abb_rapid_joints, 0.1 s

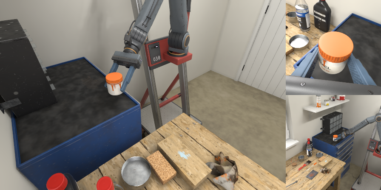R joints 74 13 121 -43 -15 35, 293 -650 219, 40 -75 -53, -88 -47 0, 68. Torso joints 567. Camera 812 -882 593, -64 47 -61, 61 80 -3
MoveAbsJ [74.5,12.7,121.4,-43.0,-15.4,35.4], vmax, fine, tool0;
g_MoveTo 68.2;
Set_torso [567.0];

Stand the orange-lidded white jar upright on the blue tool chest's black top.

MoveAbsJ [79.3,14.0,119.7,-45.4,-15.4,36.9], vmax, fine, tool0;
g_MoveTo 58.0;
